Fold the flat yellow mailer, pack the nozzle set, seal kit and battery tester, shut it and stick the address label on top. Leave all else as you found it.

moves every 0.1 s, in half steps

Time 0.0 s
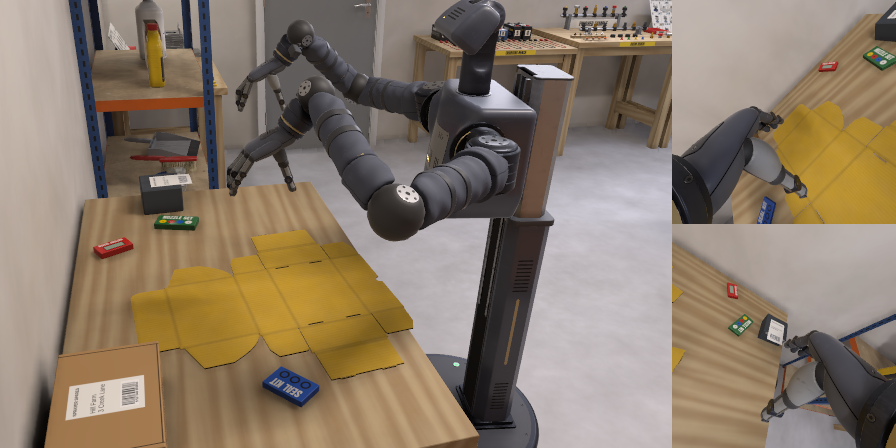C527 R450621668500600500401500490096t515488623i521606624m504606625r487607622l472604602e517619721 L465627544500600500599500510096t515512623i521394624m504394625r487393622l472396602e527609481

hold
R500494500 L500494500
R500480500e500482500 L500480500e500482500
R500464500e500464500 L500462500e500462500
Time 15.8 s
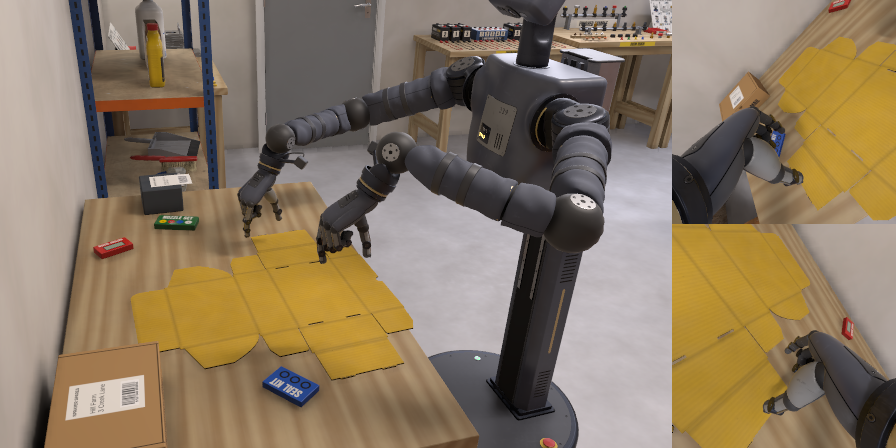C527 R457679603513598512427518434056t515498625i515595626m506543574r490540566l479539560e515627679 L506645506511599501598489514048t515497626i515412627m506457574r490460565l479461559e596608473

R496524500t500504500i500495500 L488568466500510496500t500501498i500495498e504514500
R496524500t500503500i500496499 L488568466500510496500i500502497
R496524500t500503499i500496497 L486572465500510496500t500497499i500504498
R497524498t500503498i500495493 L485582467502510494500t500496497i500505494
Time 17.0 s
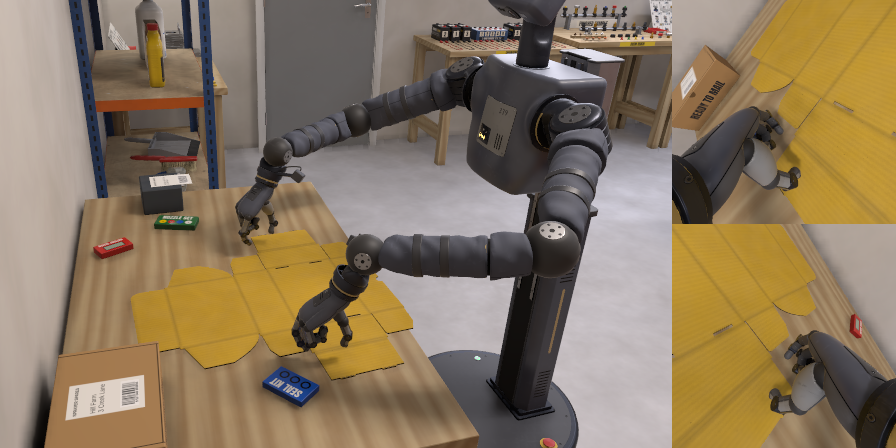C527 R455687603513598512427518434036t515512618i515582619m506543573r490540565l479539559e515631677 L499687494517598500598482503039t516491620i515417619m506457574r490460566l478461560e592623479

Rm500500501r500500501l500500501 Lt500485496i501513498m500500497r500500497l501500497
Lt499503497i500497499m500500501r501500500l501500500
Lm500500502r500500501l500500501
R502508501 L502508501
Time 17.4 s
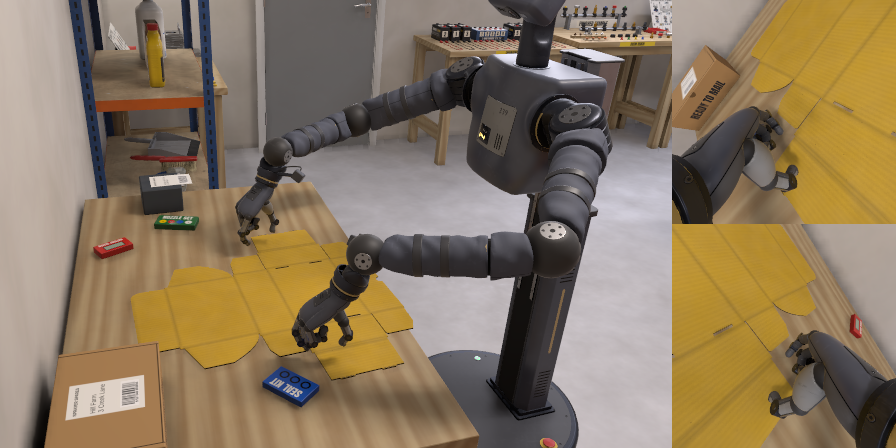C527 R455687603513598512427518434041t515509618i515585618m506543574r490540566l478539560e515631677 L499687494517598500598483503038t515490617i515417618m506457574r490460566l479461559e592623479

R506524499 L505524503t500504500e499502502
R511532498 L506532509
R515526495 L508524514
R521516497 L513514517
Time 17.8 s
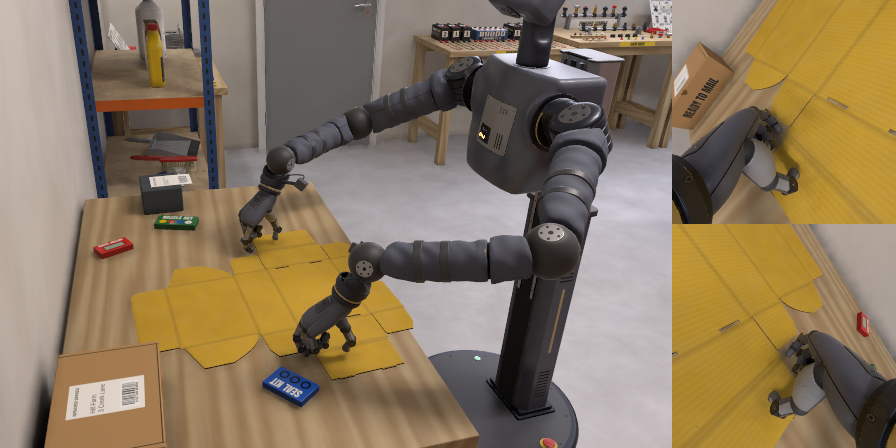C527 R457692602513598512427518434041t515509618i515585618m506543574r490540566l478539560e517633676 L500692495517599500598483503041t515492618i515415618m506456574r490460566l479461559e593624479

R528506497 L520508520
R535506501 L528508520i500500501
R539506506 L536508518
R531488508 L530492512i501501501
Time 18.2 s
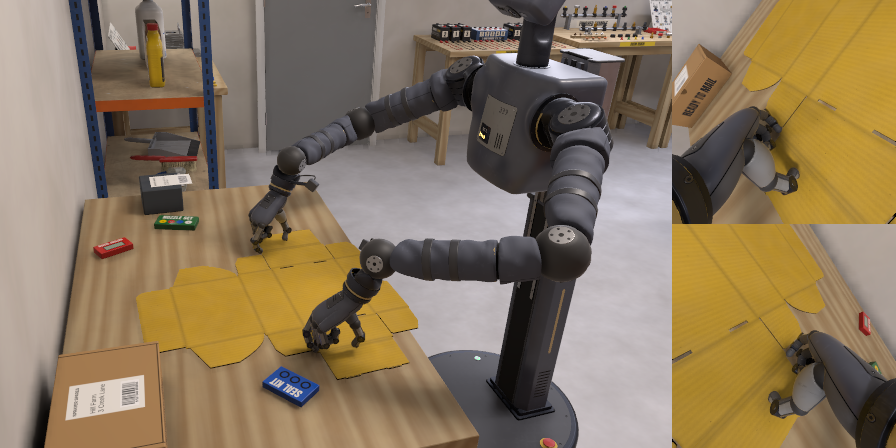C527 R465692602512599511426517435041t515509618i514586618m506543574r490540566l478539560e518634680 L505692499516599500599484503042t515492618i514413618m506456574r490460566l479461559e597624478

R514458504500500500500i501499501 L514464504502502497500
R523442493496502507500t500501500i501497500 L494446506501512498500t500502502i501500504
R562456480489508517500t500505499i501493499m500500499r500500499l500500499 L488452523502524501500i500499503
R598478472485512524500t500503495i500497496m501500500r500500501l501500500 L488470545502538504500t501504505i500496505
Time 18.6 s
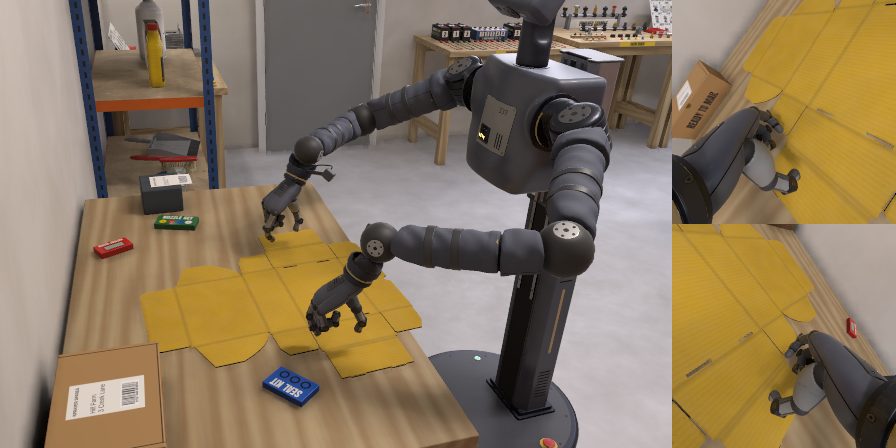C527 R471683601507599507424510436038t515510618i515583618m506544574r490540566l478539560e520633686 L505684501516599500598484495043t515493619i515413621m506456574r490460566l479461559e597621477

R613490468482512524500t500507499i500494499m500500499r500500499l501500499 L487482561504548505500t502502505
R614496466481512526500t500498498i500501495m500500501r500500501l501500500 L485490571504556505500t499503504i500495503
R612500465483512527500t500501498i500501500e539550506 L485494576504558505500t500503502
R612500465483512527500t500505499i500496499m500500499r500500499l500500499 L486494579505560508500t501506501i500495501e462504519
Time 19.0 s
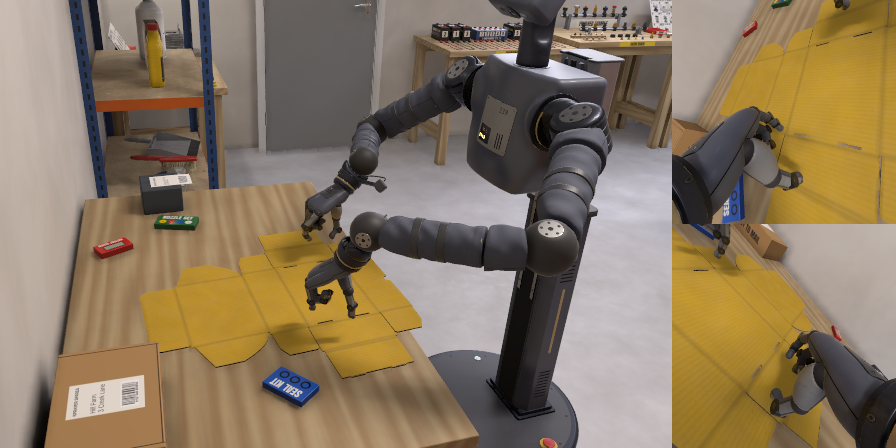C527 R497682592485599493418483444034t515513614i515581614m506543574r490540566l479539559e529642691 L501681518511599496587488452051t515497624i515407625m506456574r490460566l479461559e591622479

R612498465481512526500t500500496i500499495m499500500r500501500l500500501 L486492579505562508500t501505500
R614498466481512526500t500502494i500498493m499500500r500501500 L488490575506560506500t500506500i500496500
R612500465483512527500i501500494m500500501r500500501l500500501 L488492571506558506500t499504500
R599518468485510524500i500500499e561564460 L488498564504552505500t499504500i500496500
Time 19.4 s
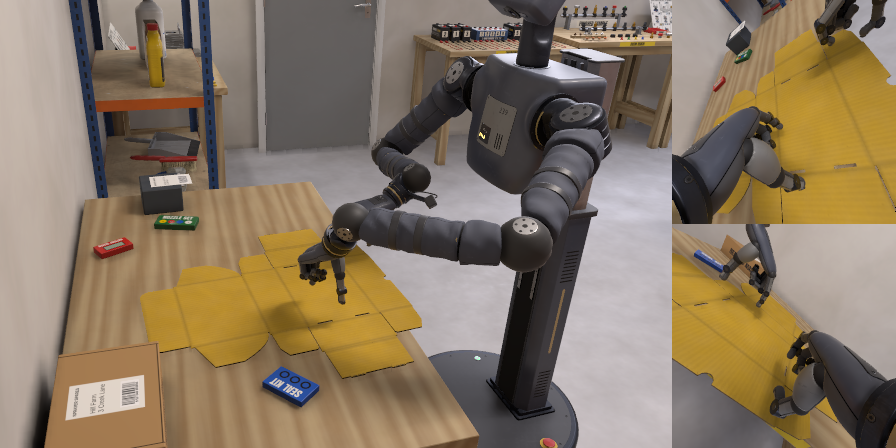C527 R520681585466592482419461455030t515516608i516578608m506543574r490541566l479539560e540657685 L498679534505600496559494420060t515504624i515403625m506456574r490460566l479461559e583624485

R578548474488508519500t500504499i501495498m501500499r500500499l500500498e558550473 L489506555504544505500
R548568483491506514500t501501499i500499500m501500500r500500499l500500499e546534487 L492522542502532504500t500502500
R520572491t501505498i501496498m500500499 L494546527501520503500
R501552498t501499499i500502500m500500501r500500501l500500501 L499554513499510502500
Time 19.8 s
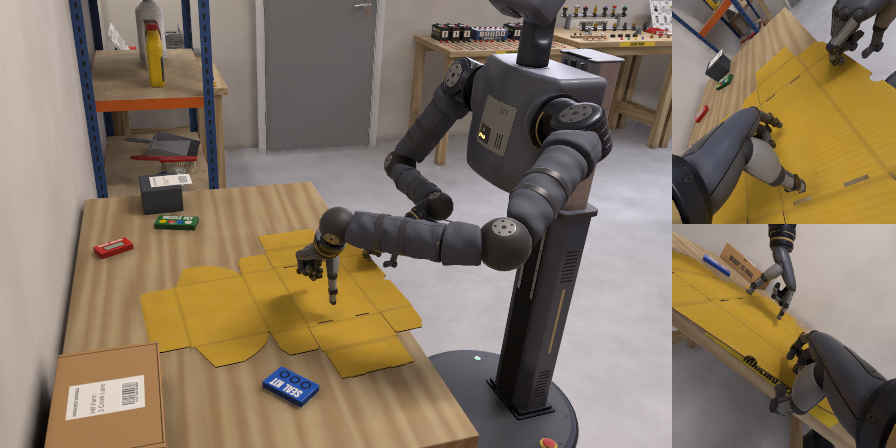C527 R528695582458588479421453461025t516519607i517575607m506544574r490540565l479539559e550665681 L497686541502600497541496409063t515507624i515400625m506456574r490460566l479461559e576628491

R497526501 L499544502500504500500
L500532500
R500500500 L500528500
L502528501
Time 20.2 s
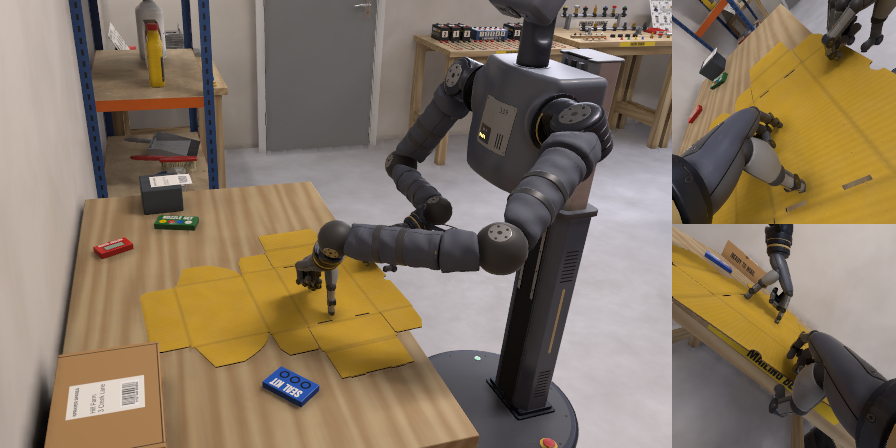C527 R528696582458588479421453460028t517517607i516577607m506543575r490540566l478539560e551665682 L496691542501600498540497408063t515507624i515400625m506456574r490460566l479461559e576631493

L503536499
L503540499
hold
hold
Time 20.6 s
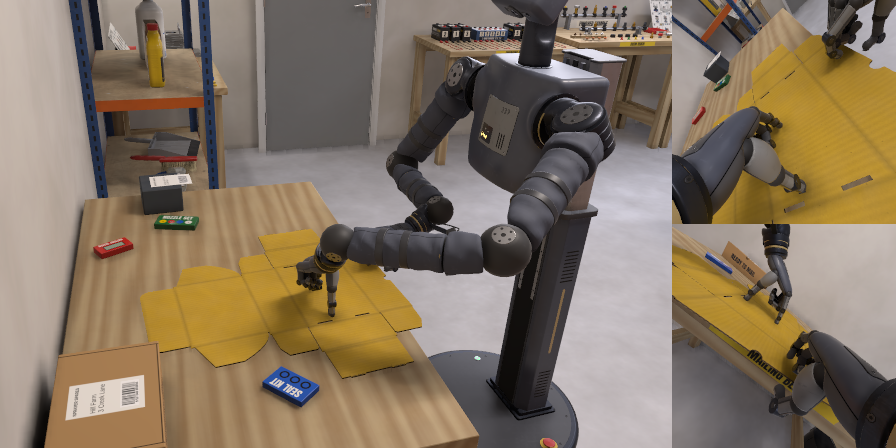C527 R529696582458588479421453460028t517517607i516577607m506543575r490540566l478539560e551665682 L497692542499600500540500408064t515507624i515400625m506456574r490460566l479461559e577632494

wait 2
Lt500498500i500499500
hold
R491502499 Lt499498501
R489502498 Lt499497501i500498500
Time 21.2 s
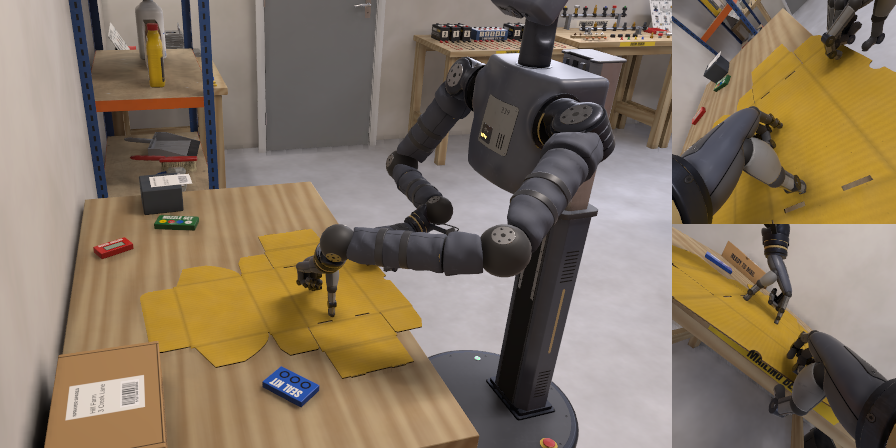C527 R529696582458588479421453460028t517517607i516577607m506543575r490540566l478539560e551665682 L497692542499600500540501408064t515508624i515401626m506456574r490460566l479461559e577633494

hold
hold
Lt500496501i500501500m500500499
Lt500490502i500507502m500500497r500500498l500500498
R490504496 Lt500485503i500512503r500500497
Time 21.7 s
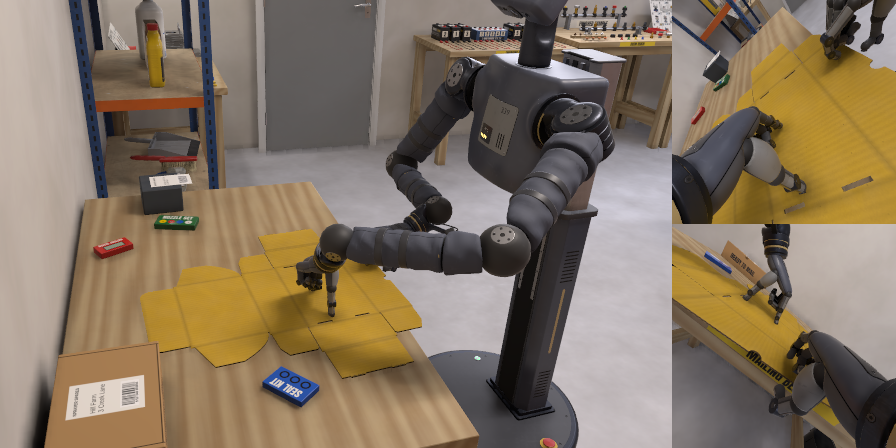C527 R528696582458588479421453460028t517517607i516577607m506544575r490540566l478539560e551665682 L496692542499600500540500408064t515508624i515401626m506456573r490460566l479461559e576632494

R483508494 Lm500500497l501500497
R476508489 Li501512502m500500497r500500497
R470506488 L502538497t500484502i501513502m500500497r500500497l501499498
R471502489501498498500 Lt501483502i501514502m500500497l501499498
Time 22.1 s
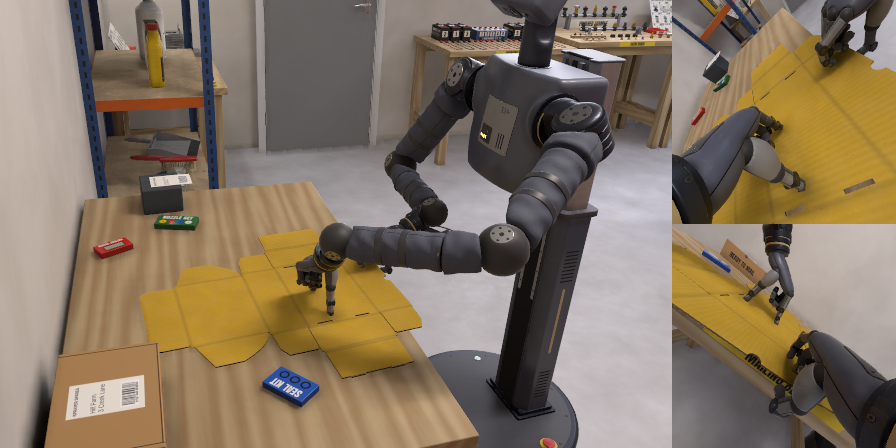C527 R524697580458588479421453461028t517517607i516577607m506543575r490540566l478539560e549665680 L496692543499600500540500408059t515505625i515405627m506456570r490460562l479460556e576632494

R479498492502498497500 Lm500500497r500500497l500500498
R486492496504500493500 Lm500500497l500500498
R490486496505502489500e482494491 Lt500487502i500510501m500500497r500499497l500500498
R490480496508500484500 Lt500489502i500508501m500500497l500499498
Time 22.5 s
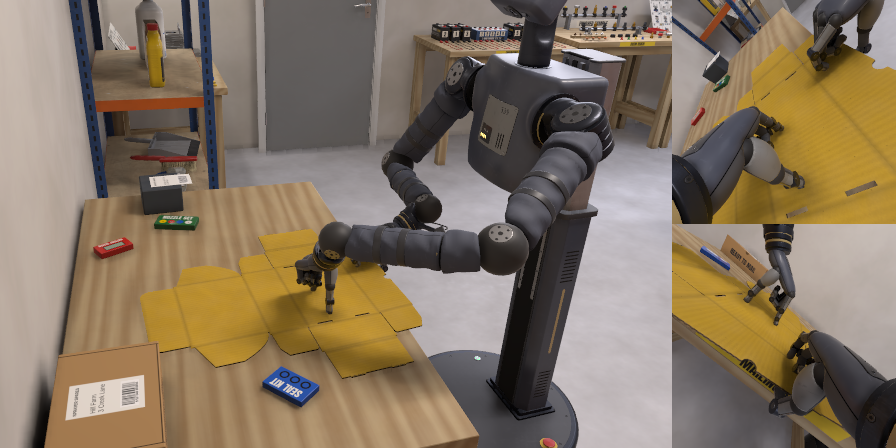C527 R522695579462590481419457459028t517517607i516577607m506544575r490540566l478539560e547664679 L496691543499600499540500408055t515502626i515407627m506456566r490460559l479460553e576632494

R489474495511500479500t499500500 Lt500491501i500506501r500499498l500499498
R484468492514500474500 Lm500499498r500499498
R480468490515500469500t499501499 Lt501489501i501508501l500499499
R477464488513500473500 Lt501490501r499499499
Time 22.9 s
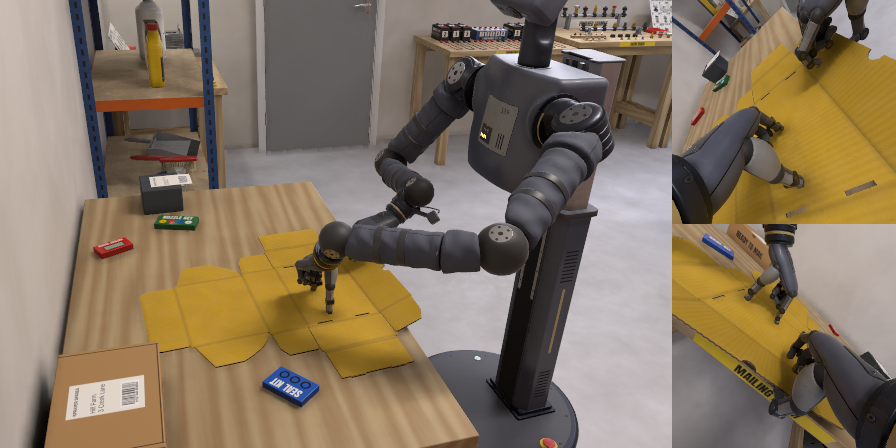C527 R521690579478597489413476456030t516515608i516577607m506544575r490540566l478539560e541662674 L496691543499600499540499408055t515501626i515407627m506455563r490458556l478459551e576632494

R473462487508500484500t499503498 Lt501491501i501507501r499498499
R466462486504500493500 Lt500492501i500506501
R463466484e471480482 Lt500493501i500505501
R459470483 Lt500494501
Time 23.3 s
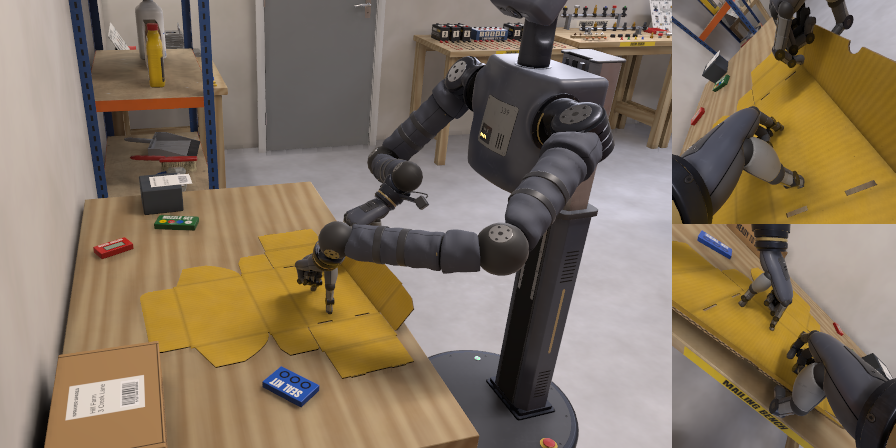C527 R516682577485599493412484455028t516517607i516577607m506544575r490540566l478539560e536658670 L496691543500600499540499408055t515501626i515406627m506455563r490457556l478458551e576632494

R454474480 Li500504501
R452482479 Lt500495501
R449490479
R446494480
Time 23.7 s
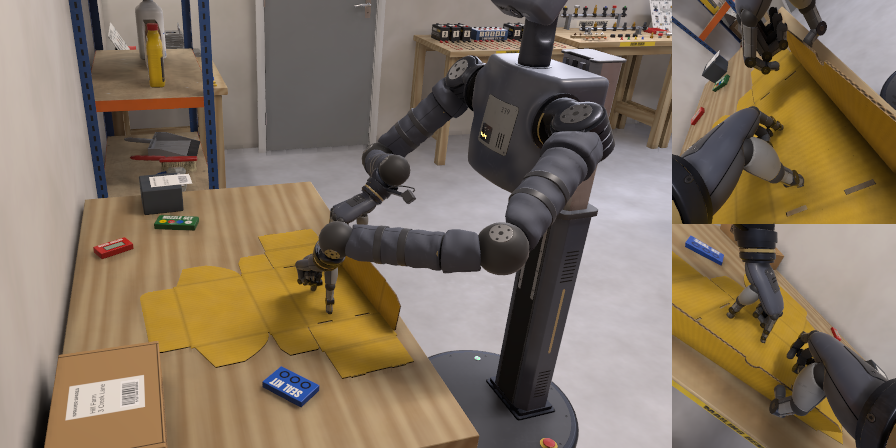C527 R507678573485599493412484455028t516517607i516577607m506544575r490540566l478539560e531655666 L496691543500600499540499408055t515500626i515405627m506455563r490457556l478458551e576632494

R445496479t500502498 Lt501494501i501507501
R447504478 Lt501493501i501508501
R451516481e488490490
R456526484t500500499
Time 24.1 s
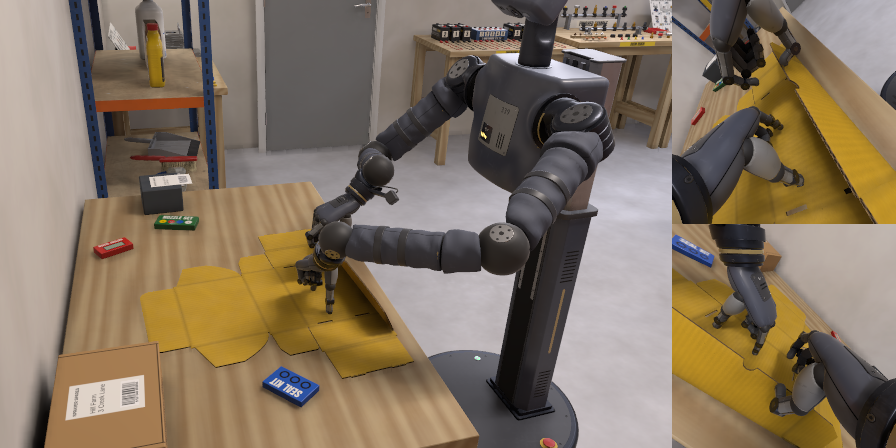C527 R497677569485599493412484455026t516519606i516577607m506544575r490540566l478539560e529653662 L496691543499600499540499408055t515500626i515404626m506455563r490457556l478458551e576632494

R461532487 Lt500496500i500507501
R467534489 Lt500498500i500504501
R473532490 Lt500500499i500502501m500500501r500500501
R489516495t499498500 Lt500502499i500501500m500500502r500501502l501501502
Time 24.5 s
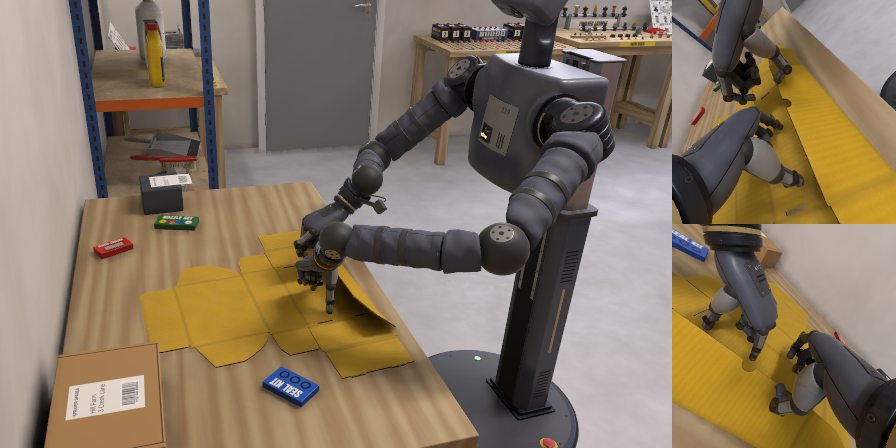C527 R492682567485599493412484455026t516519606i516577607m506544575r490540566l478539560e528653661 L496691543499600499540499408055t515500626i515404626m506455563r490457556l478458551e576632494

R508492505 Lt501503500i501500500m500501503r500501503l501501503
R526478512 Lt501503500i501499500m500501504r500501504l501501503
R538472515 Lt501503500m500501504r500501503l500501503
R546476517e502502515 Lt500501500i500499500r500501503
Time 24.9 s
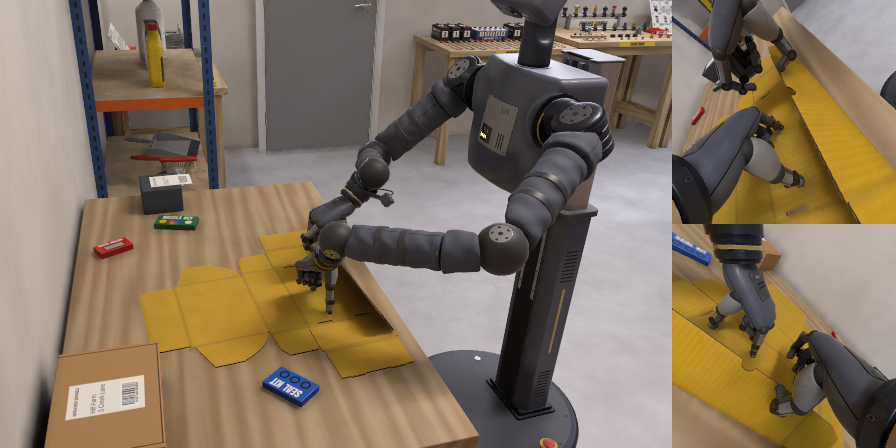C527 R497677569485599493412484455028t516517606i516577607m506544575r490540566l478539560e529653662 L496691543500600499540499408055t515500626i515404627m506456567r490458560l479460554e576632494

R549484519t500499499e505504518 Lt500496501i500505501m501500500r500501500l501500500
R546482525501498498500t500497500i500501500e504502519 Lm500500497r500499498l501499498
R539466527502494497500 Lt500495500i500507501r500499497
R527464536502486497500t499495503i499504503 Lt500492500i500510501m500500497l500500498
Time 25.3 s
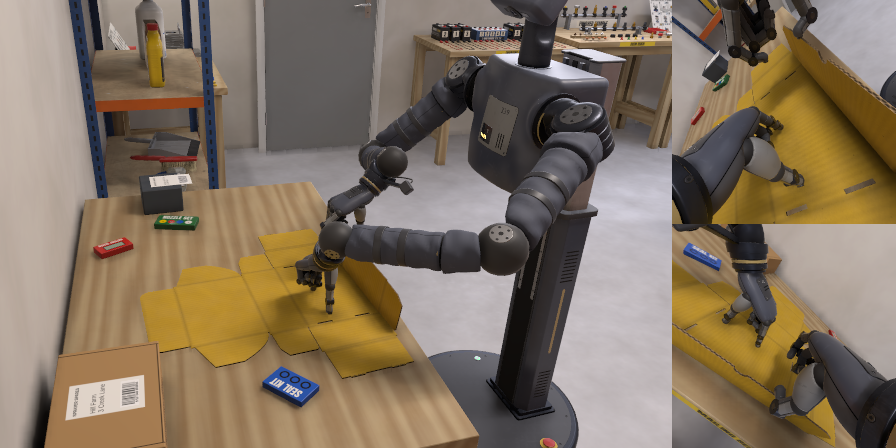C527 R508671575486599493413484454030t516516607i516577607m506544575r490540566l478539560e529653666 L496691542500600499540499408054t515500626i515404627m506456566r490458559l479459554e576632494

R513482546503480495500i499503504 Lt500490501i500512502m500499498r500499497l500500498
R506500551505476496500t499496506i499504507 Lt500492501i500510502m500499498
R501506550505474496500i499503505 Lt500496501i500507501m500499498l500499498
R501506550505474496500t501496508i500505508 Lt500498501i500504501l500499499
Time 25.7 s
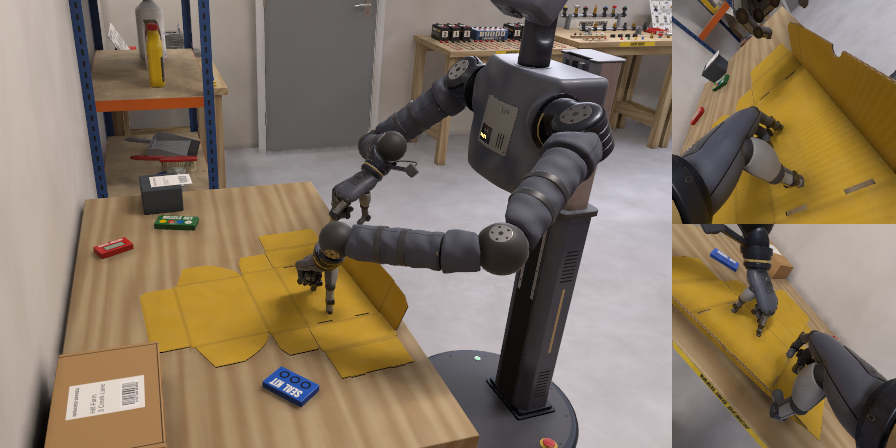C527 R511669585489599493421487440037t515511612i515582614m506544575r490540566l478539560e529649680 L496691543500600499540499408055t515501626i515405627m506455564r490457557l478459552e576632494

R501506550503474495500t500498505i500504505 Lt501497501i501504501
R501506550503476495500t500497506i500502507 Lt501494501i501506501
R501506550505476496500t500496506i500503505 Lt501490500i501511501
R501506550505474496500t500495506i500503506 Lt501486501i501515502
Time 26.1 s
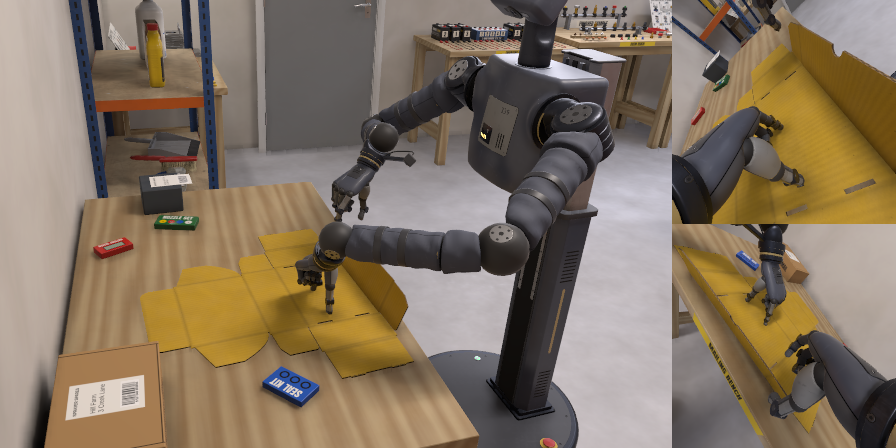C527 R512669595492599494432490428042t515508619i515587621m506544575r490540566l478539560e532642696 L496691543499600499540499408055t515500626i515404627m506455563r490457556l478458551e576632494

R501508550506474494500i500505503 Lt500487501
R501506550504476493500t500495503i500506502 Lt500492501i500510502
R501506550503476495500t501496501i500504500 Lt500496500i500507501
R501506550503474495500t501493500i500505500 Li500506501
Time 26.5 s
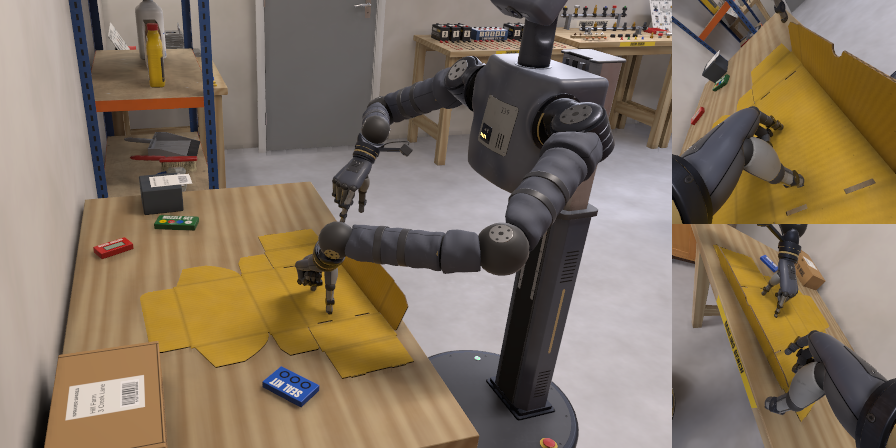C527 R514670608496600496448495415053t515501625i515594625m506544575r490540566l478539560e536632710 L496691543500600499540499408055t515500626i515405627m506455563r490457556l478458551e576632494

R501506550505474496500t500495500
R499508549505476496500t499494500i500505500 Lt500496501i500504501
R499512549505476496500 Lt500497501i500502500
R495530542503478495500t500497500i500503500 Lt500498501i500501500m500500501r500500501l501500501
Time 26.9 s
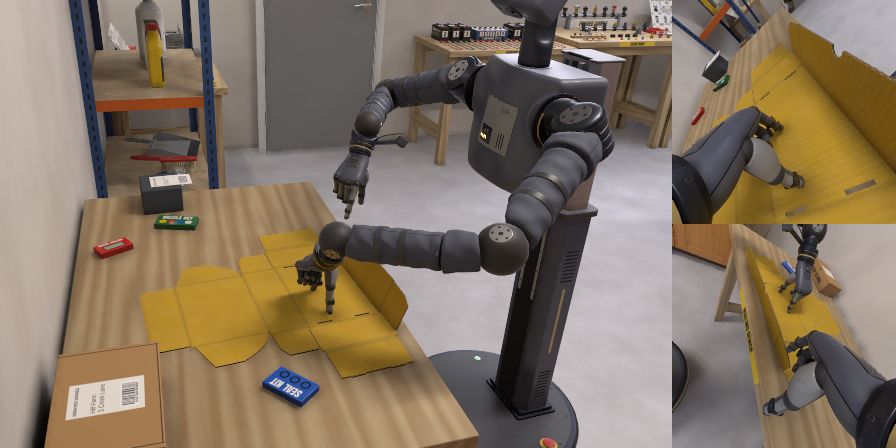C527 R515671619498600499465498406062t515494624i515600625m506544575r490540566l478539560e541621720 L496691543499600499540499408056t515501625i515405627m506455563r490457556l478458551e576632494

R488556526502484497500 Lm500500502
R484572511501492498500 Lt501495501i501504501
R484570499501496498500 Lt501492501i501507501m500500501
R486550496e495514490 Lt501490501i501509501m500500499r500500499
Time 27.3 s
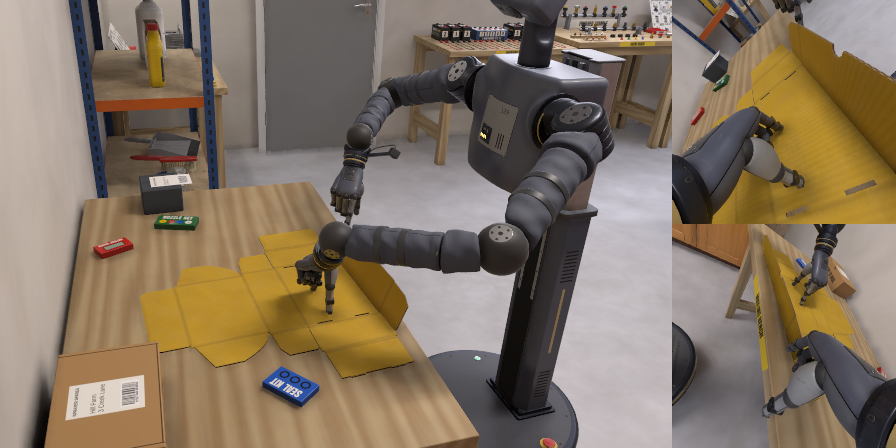C527 R514682623500600499472499404065t515493624i515601625m506544575r490540566l478539560e543623721 L496691543499600499540499408055t515501626i515406627m506455565r490457557l479458552e576632494

R492524495 Li501510501l500500499
Lm500500498
Li500509501
hold
Lt500491501i500507501
R495504497
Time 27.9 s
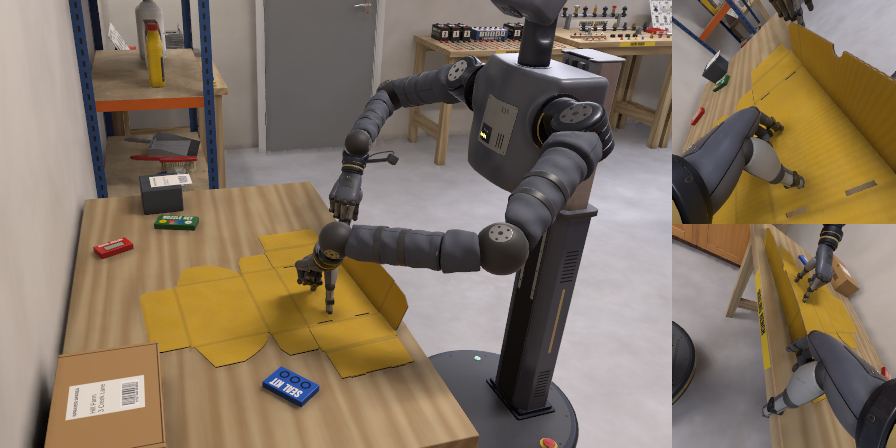C527 R513686623500600500472500404065t515493624i515601625m506544575r490540566l478539560e543623720 L496691543499600499540499408056t515502625i515406627m506455563r490457556l478458551e576632494

hold
Lt501492501i501506501
hold
Lt501493501i501505501
hold
R494504494500502500500 Lt500494501i500504501
R481510485497514501500
R469518478494526501500
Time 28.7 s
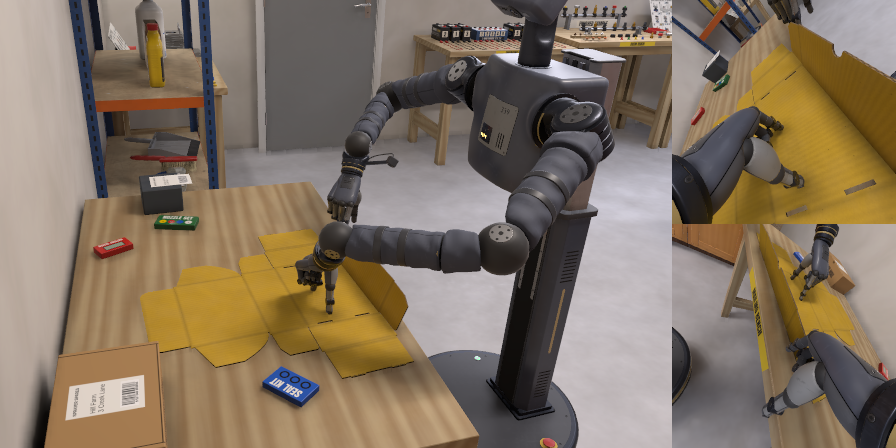C527 R512687622499600499469499405065t515493624i515601625m506544575r490540566l478539560e542624720 L496691543499600499540499408056t515501626i515405627m506455563r490457556l478458551e576632494

R466516479493534503500
R470508483494536501500
R474502481497536501500
R473500476500534500500
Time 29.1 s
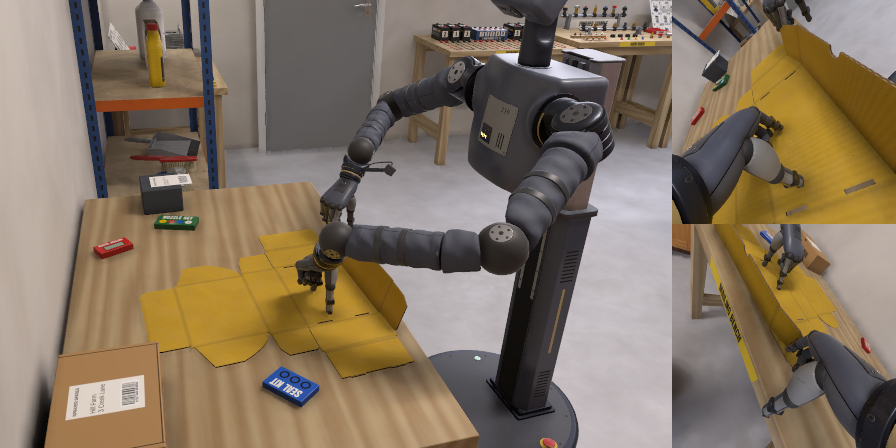C527 R507689618497600495446495416064t515493624i515600625m506544575r490540566l478539560e543631717 L496691543500600499540499408055t515500626i515405627m506455563r490457556l478458551e576632494

R470498469500524500500i500501500
R467494467500514500500t500503500i500498500
R468488461503506499500t500507501i500495501m500500499r500500499l500500499
R474480455505502496500t500517502i500486502m500500497r500500497l501500497
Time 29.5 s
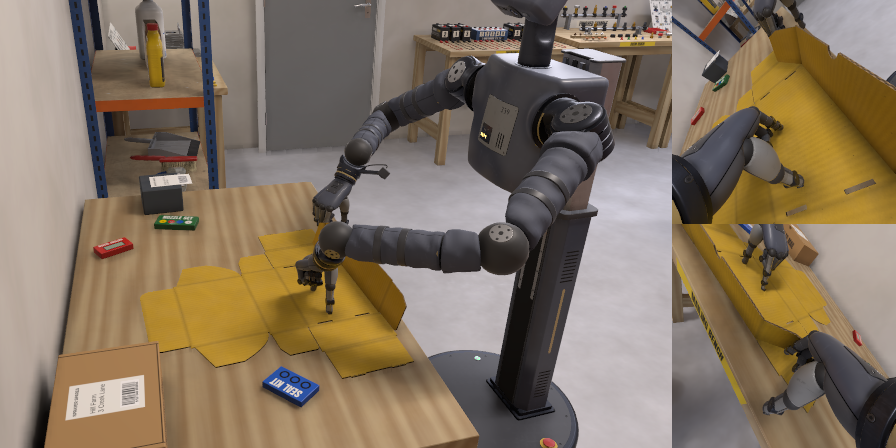C527 R501686610497600497436495424056t515497625i515592627m506544574r490540566l478539559e540637709 L496691543500600499540499408055t515501626i515405627m506455563r490457556l478458551e576632494

R484466450509498494500t501527502i501478501
R496456450512496489500t501526501i501479500m500500497r500500497l501501497
R509456452514494490500t501520499i501485499m500500497r500500497l501500497
R518460452513494491500t500509499i500497499m500500497r500500497l501500498
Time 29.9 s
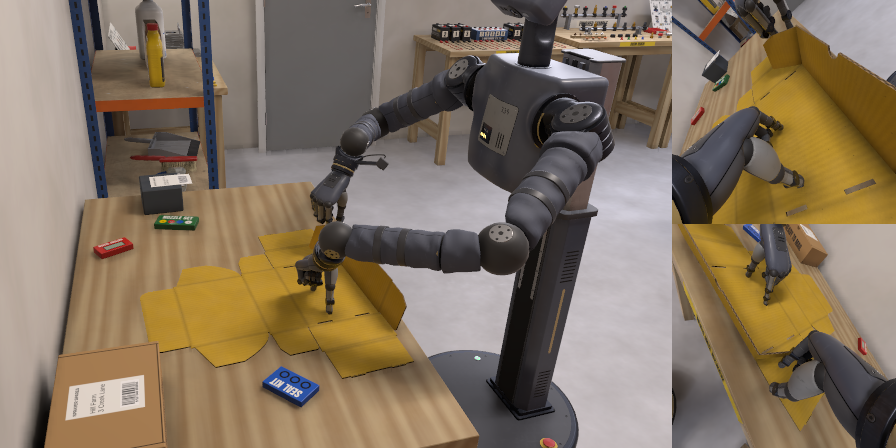C527 R502677601503600505438506422013t516525626i516563628m506544570r490540562l479540555e531639698 L496691543500600499540499408055t515501626i515405627m506455563r490457556l478458551e576632494

R530468453510498492500t500506498i500500498m500500497r500500497l500500498
R536478454t501507497i501498496m500500497r500500497l500500498
R543496459502500497500t501507497m500500497l500500498
R545508467t501507497i501497497m500500497r500501497l500501498
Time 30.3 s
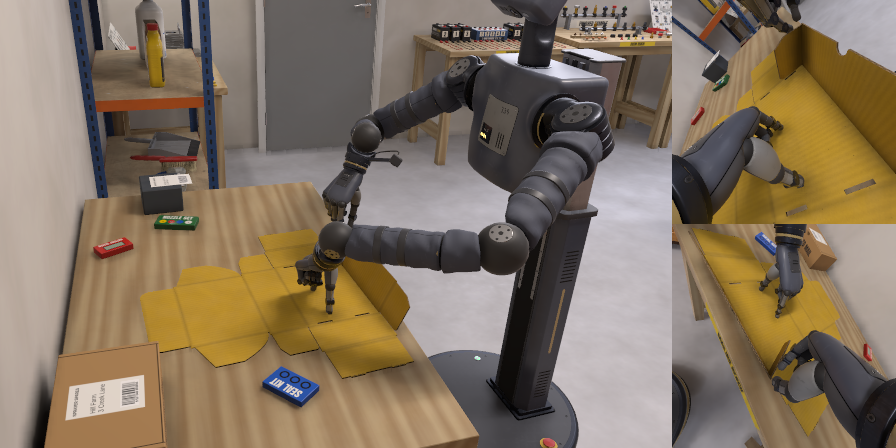C527 R511673593506600508438510422003t517533623i517558624m507544567r491540559l479540553e526641687 L496691543500600499540499408055t515501626i515405627m506455563r490457556l478458551e576632494

R545516474t498471501i497537500m500500506r500500505l500499504
R543522480i497544499l500499505
R539528487i498545496m500500507
R533528493i500525494m500500503e508512498
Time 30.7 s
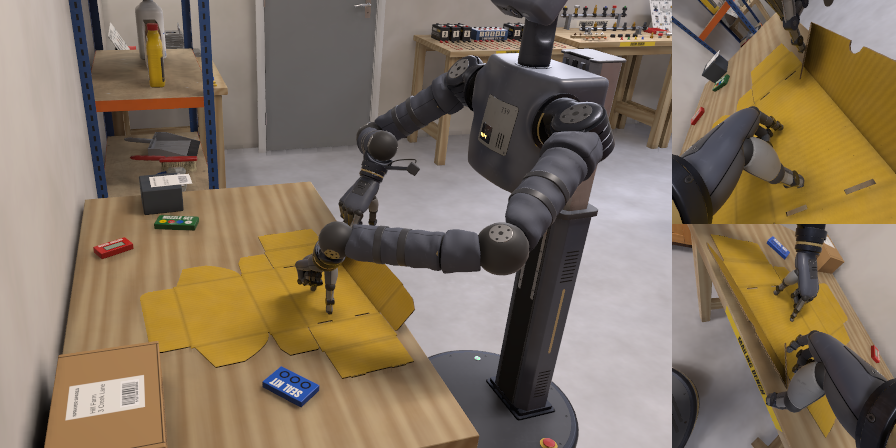C527 R521677590506600508438510422053t515505625i514603622m507543573r491540564l479539558e528646683 L496691543500600499540499408055t515501626i515405627m506455563r490457556l478458551e576632494

R525526497r499500502l500500502e508510503
R517524499i501502500
R508518498i501495502
R497506498i501490503r500500501
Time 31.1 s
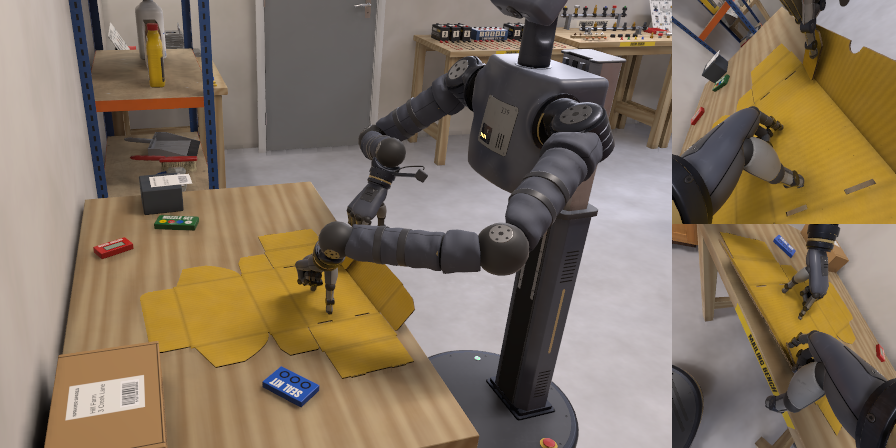C527 R525680590506600508438510422057t515503625i515608621m507543574r490540565l478539559e529648684 L496691543500600499540499408055t515501626i515405627m506455563r490457556l478458551e576632494

R475488498i500488503
R454470502i500487503
R440464512i500489503
R437466524i500490502
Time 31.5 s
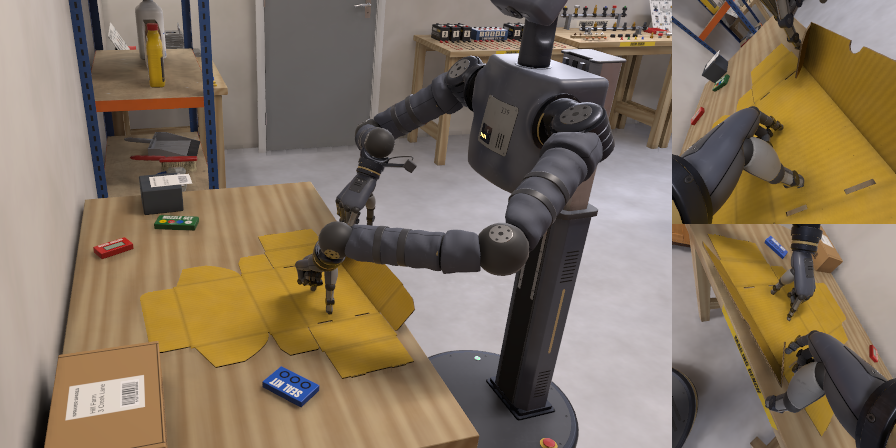C527 R516674592506600508438510422050t515503625i515594625m507543574r490540566l478539559e527644685 L496691543500600499540499408055t515500626i515405627m506455563r490457556l478458551e576632494

R449468536i500495501
R467468541
R482448531500496500500
R485434516499490502500t500501499i500497496 L505540492
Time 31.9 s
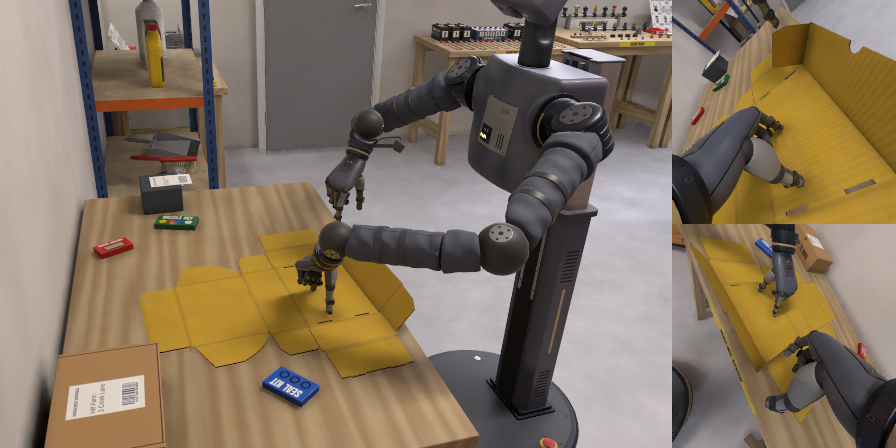C527 R511664599505600508440509420048t515503624i515590625m507543574r490540566l478539559e525637692 L496691543500600499540499408055t515501626i515405627m506455563r490457556l478458551e576632494

R451456495496480507500t500503496i500498497 L505532492t501498500i501503500m500500503r500500502l500501501
R412494482494470510500t500507500i500494500r500500499 L504522493t501504499i501497499m500501506r500503504l500501503
R391516478490464512500t500500499i500499497r500501500 L503504492t501509498i501493498m500501510r500502506l501502507e500488493
R388520479489462514500t500502495i500496492r500500501 L503486492497496498500i501494499m500501509r500501504
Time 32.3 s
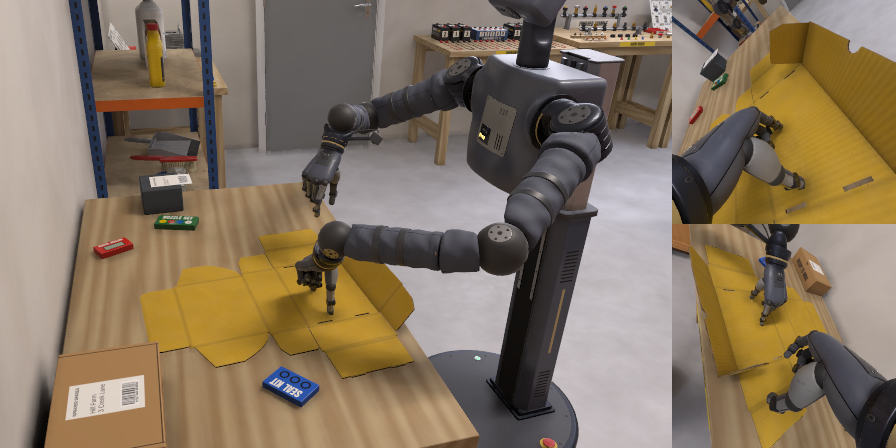C527 R493662596497600502459501409042t515507623i515584622m507543574r490540566l478539559e523633692 L496691542501600498540497409061t515505625i515402626m506457570r490460561l479460556e576631493

R391520478489462514500t500501492i500499492r500500501 L501482491497482498500i501494498r500500503
R392520479489462514500t500502493i500498492 L498486489498464499500t500499500i500499499r500500504l500500503
R391520478489462514500t500504492i500497493 L495496482500450500500t500493501i500504501l500500501
R391524478489464514500t501505492i501496493 L494500480500442500500t500495501i500504501l500500501
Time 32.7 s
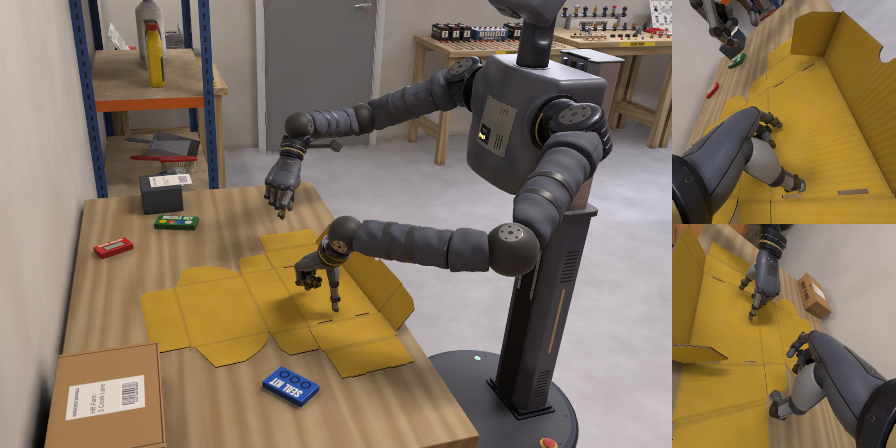C527 R470666591488599492486491401036t515511613i515581611m507543574r490540566l478539559e519633685 L496689539502600497564497424060t515504625i515401626m506457574r490460565l479461559e579629489

R395534478490464515500t501506492i501496495 L493500481500440500500t500495501i500507501
R405550482491466514500t501505495i501497498 L493500481500444500500t500499500i500502500
R434574489494476510500t500505499i501495498m500500499r500500499 L495506485500454500500t500494501i500505501m500500499
R464594494496488507500t500501499i500499500m500500501 L496514491500468500500t500500499i500498499m500500501
